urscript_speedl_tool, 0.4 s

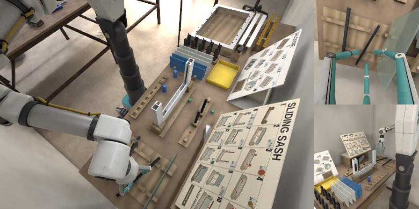R -134 646 63, 0 100 1, 65 1 -76, 53, tips 0 -33 199, 28 17 199, -29 17 200. Base. Camera 1590, -6 86 51, 100 7 0

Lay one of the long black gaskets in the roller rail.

speedl(in_tool([0.000, -0.001, 0.136, 0.00, 0.00, 0.00]), a=5)
rq_move(177)
set_thumb([0.000, 0.000, 0.000])
set_index([0.000, 0.000, 0.000])
set_middle([0.000, 0.000, 0.000])
set_base([0.000, 0.000, 0.000])
